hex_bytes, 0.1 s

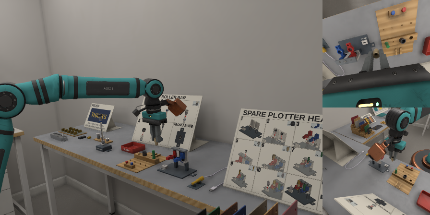R -51 359 1219, 0 100 1, -70 -1 72, 18. Camera 491, -1 18 98, 100 8 0

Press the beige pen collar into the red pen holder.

81572C7FE800800800FEF
